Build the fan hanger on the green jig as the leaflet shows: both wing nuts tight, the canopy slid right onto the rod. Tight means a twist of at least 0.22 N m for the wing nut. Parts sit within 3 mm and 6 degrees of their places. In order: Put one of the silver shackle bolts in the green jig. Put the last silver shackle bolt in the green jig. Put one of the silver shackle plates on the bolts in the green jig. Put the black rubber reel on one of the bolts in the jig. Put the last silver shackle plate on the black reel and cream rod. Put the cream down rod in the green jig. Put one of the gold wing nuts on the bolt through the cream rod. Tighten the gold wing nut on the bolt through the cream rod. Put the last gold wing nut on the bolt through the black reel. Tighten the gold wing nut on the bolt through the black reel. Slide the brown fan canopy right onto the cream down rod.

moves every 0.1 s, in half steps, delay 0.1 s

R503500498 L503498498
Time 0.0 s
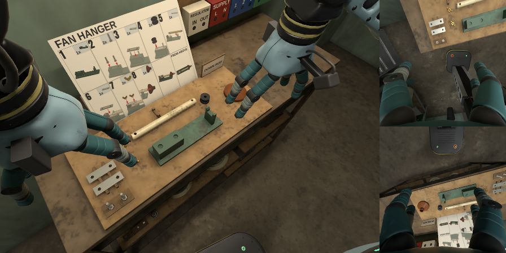C557 R542577314500600500408500460111t519434631i519566631m481566631r481434631e610554324 L467568272500600500591500541112t519566631i519434631m481434631r481566631e443547208

B504499505
B513497519
B526495537
B537494553
B544493562
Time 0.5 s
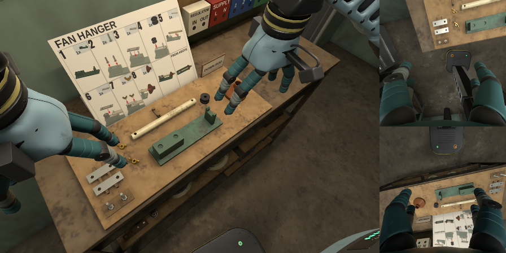C557 R531576319500600500413500451111t519434631i519566631m481566631r481434631e597554336 L461568270500600500587500549112t519566631i519434631m481434631r481566631e442547206

B546493564
B543493559
B534494549
B522496532
B509498514
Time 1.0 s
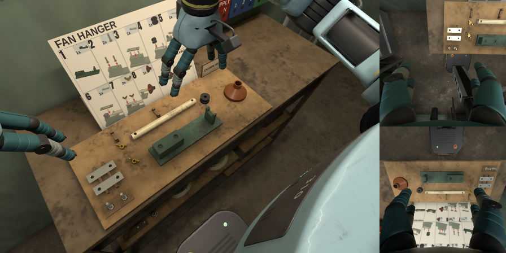C557 R505577330501600500423500436111t519434631i519566631m481566631r481434631e568554358 L445568268501600500576500565112t519566631i519434631m481434631r481566631e440547199

hold
hold
hold
hold
hold
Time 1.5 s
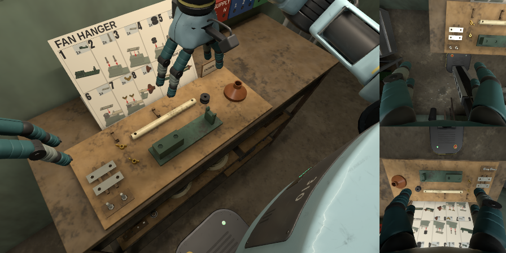C557 R505577329500600500424500435111t519434631i519566631m481566631r481434631e568554358 L446568267500600500576500565112t519566631i519434631m481434631r481566631e440547199

hold
hold
R506500499500498500500 L505500497t500499500i500501500m500501500r500499500
R509510504500488500500e512494504 L504510500500508500500t500488500i500512500m500512500r500488500
R515524509500474500500e527490509 L507526503500518500500
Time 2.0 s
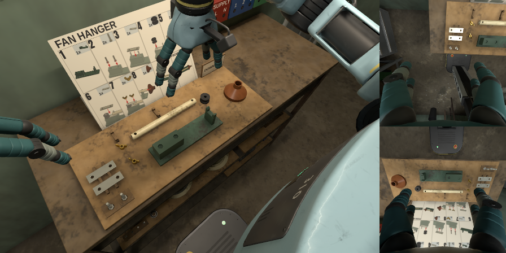C557 R505577329501600500425500434111t519434631i519566631m481566631r481434631e568554358 L446568267500600500576500565110t519563631i519437631m481437631r481563631e440548199

R528548518500446500500e555482518 L508554505500538500500t500489500i500511500m500511500r500489500
R542572526500418500500e576478521 L513580506500556500500t500489500i500511500m500511500r500489500
R556594534500394500500e592494524 L515606505500574500500t500489500i500511500m500511500r500489500
R565608540500378500500e592520521 L518624506500586500500t500489500i500511500m500511500r500489500
R568616543500370500500e592540516 L519634507500594500500t500489500i500511500m500511500r500489500
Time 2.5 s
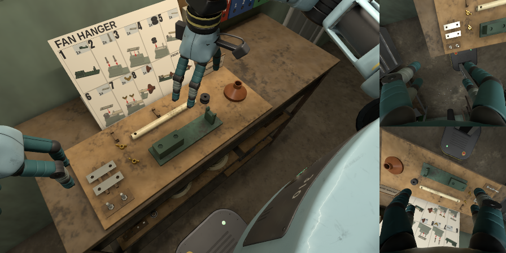C557 R512591335500600501467501405111t519434631i519566631m481566631r481434631e581553362 L447584269500600499594500533073t519544631i519454631m481454631r481546631e440552196

R568618543500366500500 L519640507502598499500t500489500i500511500m500511500r500489500
R566616542500370500500 L517642508502598499500t500489500i500511500m500511500r500489500
R561606538500380500500 L516640507503598501500t500488500i500511500m500511500r500489500
R548584529500404500500 L518640506503598501500t500488500i500512500m500512500r500488500
R536560520500430500500 L518640506503598501500t500494500i500512500m500512500r500488500
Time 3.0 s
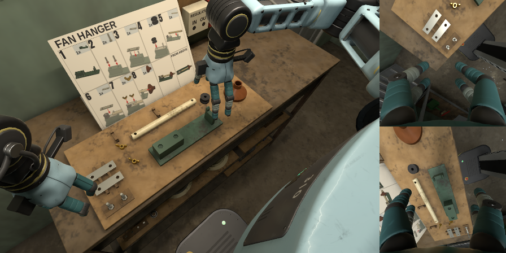C557 R523612343500600500547500412111t519434631i519566631m481566631r481434631e597562364 L450611271500600499595500470040t519526632i519470632m481470632r481530632e441559195

R522536510502458499500 L518634506502592499500t500494499i500506499m500506499r500494499
R512518504502478499500 L515622505502584499500i500506499m500506499r500494499
R506506501 L512596504503566501500t500493499i500508498m500508498r500492498
L508568502501548502500t500499500i500503500m500503500r500497500
L506540501501528502500t500494499i500509498m500509498r500491498
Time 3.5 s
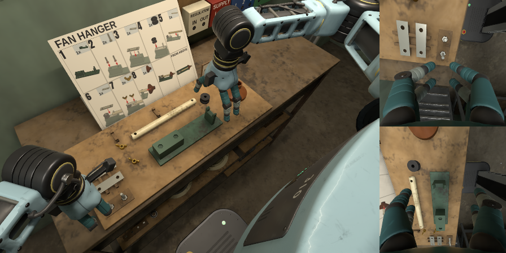C557 R526617344500600500563500422111t519434631i519566631m481566631r481434631e600564363 L452633272500600499567499426021t519518631i519481630m481481630r481519630e440565198

L504518500t500502501i500499501m500499501r500501501
hold
hold
Lt500501500
hold
hold
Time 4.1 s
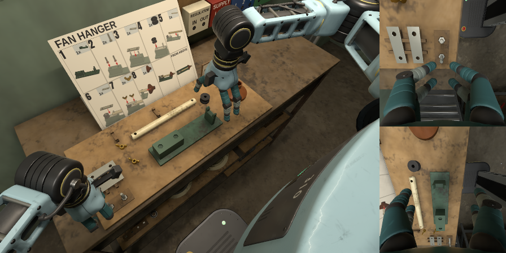C557 R526617344500600501563500422111t519434631i519566631m481566631r481434631e600564363 L452636272500600500563500422023t519520631i519480631m481480631r481520631e440565198

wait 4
R503500498 L503498498
hold
hold
R503498498 L502498499500502500500
hold
hold
hold
L500506500
L500514500
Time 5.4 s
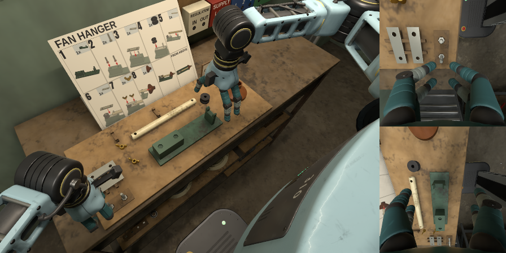C557 R526617344500600500563500422111t519434631i519566631m481566631r481434631e600564363 L452636272500600500562500422023t519520631i519480631m481480631r481520631e440565198

L498528501e497502511
L497538502500502500500
L498538501
L500532500
L502520499
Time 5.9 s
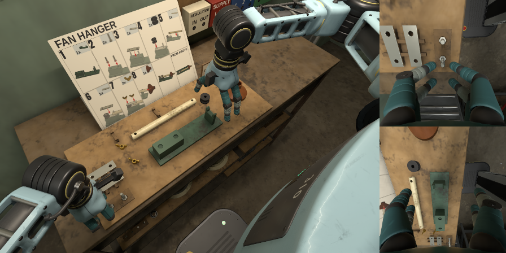C557 R526617344500600501563500422111t519434631i519566631m481566631r481434631e600564363 L452642272500600499562499421023t519520631i519480631m481480631r481520631e440566200

hold
hold
hold
Lt500495500i500505500m500505500r500495500
hold
Lt500495500i500506500m500506500r500495500
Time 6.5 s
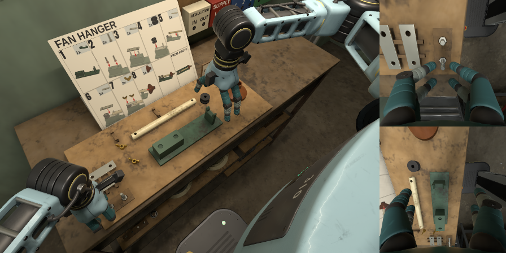C557 R526617344500600500563500422111t519434631i519566631m481566631r481434631e600564363 L452643272500600500561500421019t519518631i519482631m481482631r481518631e440567200

Lt500495500i500506500m500506500r500495500
Lt500495500i500506500m500506500r500495500
Lt500495500i500506500m500506500r500495500
Lt500495500i500506500m500506500r500495500
Lt500499500i500501500m500506500r500495500
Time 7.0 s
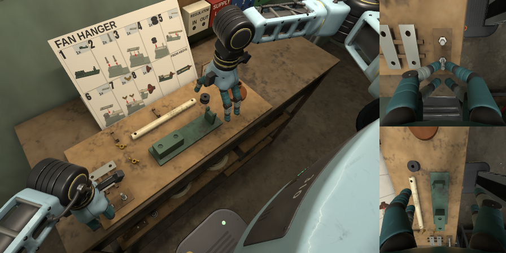C557 R526617344500600500563500422111t519434631i519566631m481566631r481434631e600564363 L452643272500600500561500421005t519511631i519489632m481490631r481511631e440567200

Lr500495500
Lt500496499i500506498m500503499r500497499
Lt500493497i500511495m500507496r500493496
Lt500490495i500516493m500512493r500489493
Lr500488494
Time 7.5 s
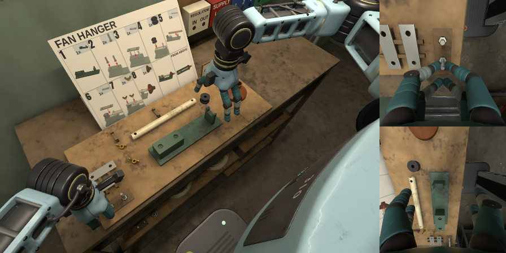C557 R526617344500600500563500422111t519434631i519566631m481566631r481434631e600564363 L452643272500600500561500421002t519509631i519490632m481495631r481507631e440567200

Lt500491496
hold
hold
L502494499
L502490499
L502482499
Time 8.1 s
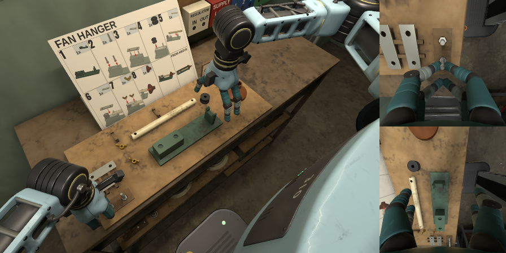C557 R526617344500600500563500422111t519434631i519566631m481566631r481434631e600564363 L452643272500600500561500421002t519509631i519491632m481495630r481507630e440567200

L502478499
L502470499
L504464502
L516448514
L529434532
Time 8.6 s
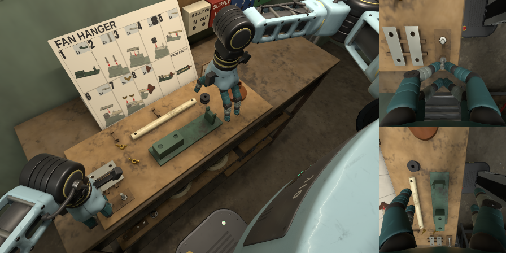C557 R526617344500600501563500422111t519434631i519566631m481566631r481434631e600564363 L452637273500600500561500421002t519509631i519491632m481495630r481507630e440565199

L548432555
L564442574500498500500
L579462590
L587480599
L593492605e507508641
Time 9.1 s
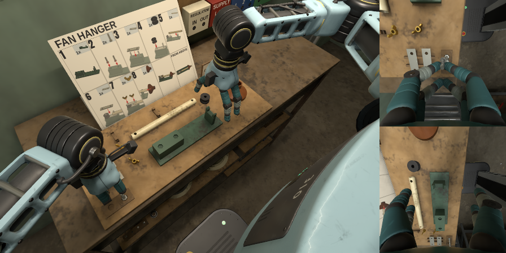C557 R526617344500600501563500422111t519434631i519566631m481566631r481434631e600564363 L463627287500600499562500422001t519509631i519491632m481495630r481507630e437565216

L595496606
L595498606
L595498606
L589502600
L581506591
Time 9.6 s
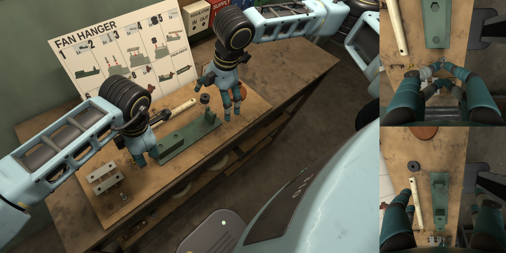C557 R526617345500600501563500422111t519434631i519566631m481566631r481434631e600564363 L480627308500600499562499422001t519509631i519491631m481495630r481507630e442567243

L564508571
L547508551
hold
L515502512
Lt500492497i500516493
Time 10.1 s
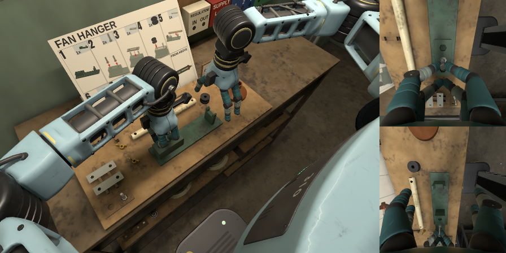C557 R526617345500600500563500422111t519434631i519566631m481566631r481434631e600564363 L489628318500600499562499422001t519509631i519491631m481495630r481507630e448568254

L502500499502498499500
hold
hold
hold
hold
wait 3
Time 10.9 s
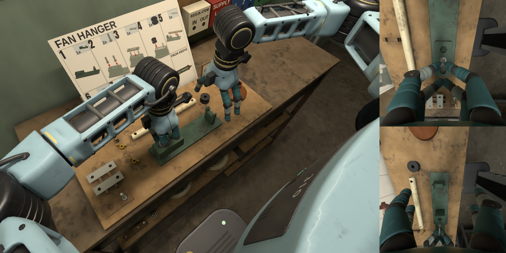C557 R526617345500600500563500422111t519434631i519566631m481566631r481434631e600564363 L489629319500600500563500422001t519509631i519491631m481495630r481507630e448569254

hold
L498498497
hold
hold
L501500497
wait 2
L509500504
L518502510
L526504515
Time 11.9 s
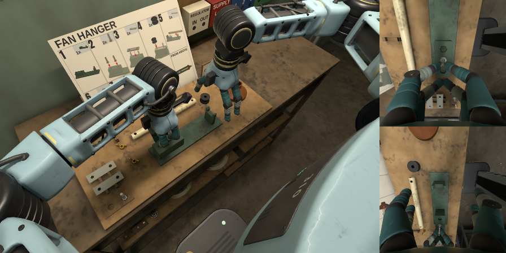C557 R526617344500600500563500422111t519434631i519566631m481566631r481434631e600564363 L489629319500600500563500422001t519509631i519492631m481495630r481507630e448569255

L527506517
L520506514
L511506507
L506506501
L501506497
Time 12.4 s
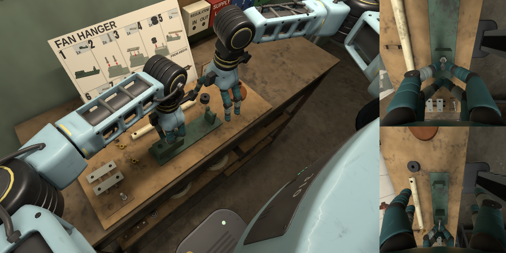C557 R526617345500600500563500422111t519434631i519566631m481566631r481434631e600564363 L493630322500600500563499422001t519509631i519492631m481495630r481507630e451569258

hold
hold
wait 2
L501502497
L501504497t500493498i500511495m500508496r500492496
Lt500498499i500504498m500503499r500497499
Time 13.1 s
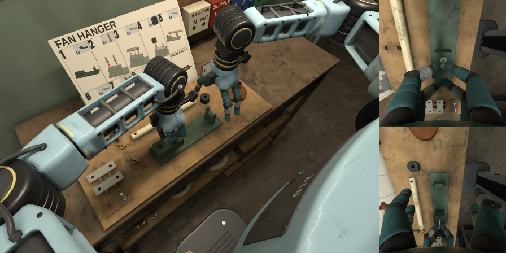C557 R526617345500600500563500422111t519434631i519566631m481566631r481434631e600564363 L493631322500600500563500422001t519509631i519492631m481495630r481507630e451570258

Lt500501500i500499500m500499500r500501500
L501502497t500503500i500497500m500497500r500503500
Lt500505500i500495500m500495500r500505500
Lt500510499i500489499m500489500r500510500
Lt500507499i500492499m500489500
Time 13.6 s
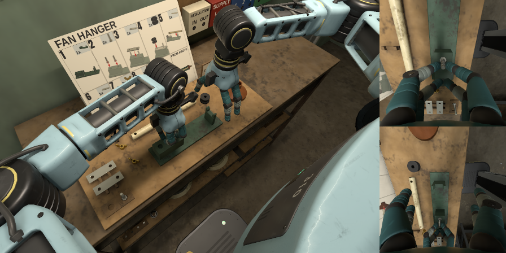C557 R526617345500600500563500422111t519434631i519566631m481566631r481434631e600564363 L493632322500600500563500422010t519514631i519487632m481491631r481511631e451570258

Lt500504500
Li500499500
Lr500502500
hold
hold
Rt500512500i500488500m500488500r500512500 L498488497
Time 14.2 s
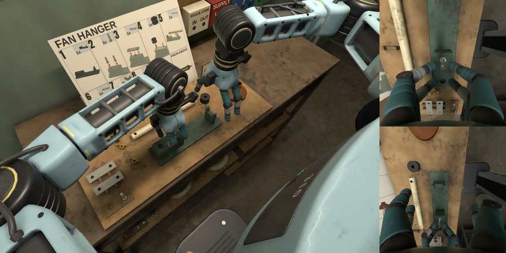C557 R526617345500600500563500422111t519434631i519566631m481566631r481434631e600564363 L493632322500600500563500422022t519519631i519481631m481481631r481519631e451570258

L496478493
Rt500511500i500489500m500489500r500511500 L484478477
Rt500510499i500490499m500490499r500510499 L467486457
Rt500511500i500489500m500490500r500511500 L446500430
Rt500511500i500489500m500489500r500511500 L427510408
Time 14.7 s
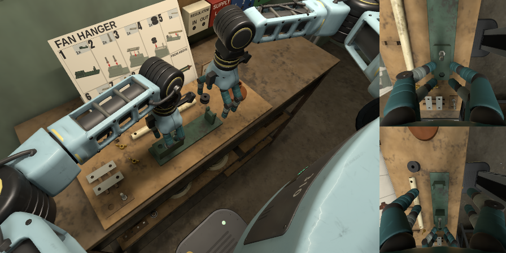C557 R526617345500600500563500422080t519452631i519549631m481549631r481451631e600564363 L489629317500600500563500422022t519519631i519481631m481481631r481519631e447569253

Rt500512500i500489500m500489500r500511500 L414516391
Rt500512500i500489500m500489500r500511500 L409520382
Rt500512500i500489500m500489500r500511500 L407520379
Rt500512500i500489500m500489500r500511500 L407522379
Rt500505500i500488500m500488500r500512500 L410522384
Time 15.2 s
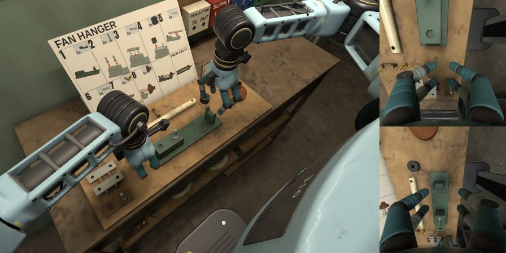C557 R526617344500600500563500422046t519470631i519533631m481534632r481467631e600564363 L472633295500600501563500422022t519519631i519481631m481481631r481519631e438568227

Rt500505500i500495500m500495500r500505500 L417520391498502501500
Rt500503500i500494500m500494500r500506500 L433516414
Rt500505499i500495499m500495499r500505499 L452510438
Rt500509497i500487496m500486496r500513496 L473506463498500501500
Rt500501500i500498500m500498500r500502500
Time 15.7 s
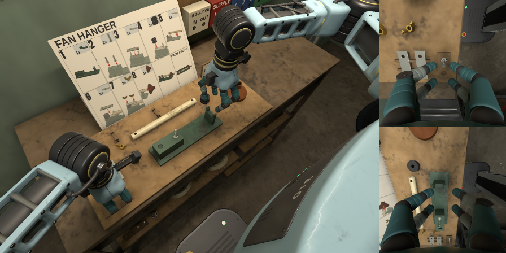C557 R526617344500600500563500422028t519478630i519523631m481523631r481477631e600564363 L460636279500600501562500422022t519519631i519481631m481481631r481519631e438567207

Rt500498501
hold
hold
Rt500499500
Ri500501500m500501500r500499500
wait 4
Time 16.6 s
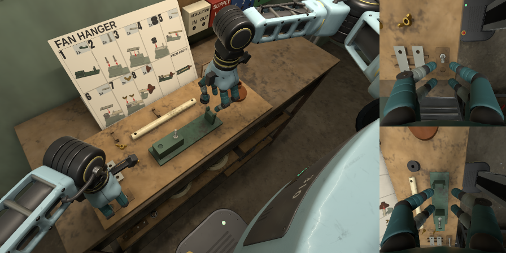C557 R526617344500600500563500422031t519476631i519524631m481524631r481476631e600564363 L460636279500600500562500422022t519519631i519481631m481481631r481519631e438567206

hold
L503500498
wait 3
L502504499
L502512499
L502526499500498500500
L502538499
L502538499
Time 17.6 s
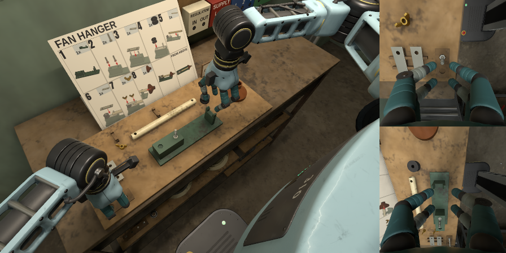C557 R526617344500600500563500422031t519476631i519524631m481524631r481476631e600564363 L460639279500600500563500422022t519519631i519481631m481481631r481519631e438568207

L502532499
hold
L502510499
hold
hold
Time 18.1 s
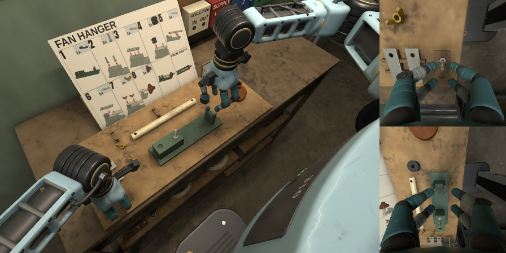C557 R526617344500600500563500422031t519476631i519524631m481524631r481476631e600564363 L460643279500600500563500422022t519519631i519481631m481481631r481519631e438569208

hold
Lt500495500i500505500m500504500r500496500
hold
Lt500495500i500505500
Lt500495500i500505500m500504501r500496501
Lt500495500i500505500m500504501r500496501
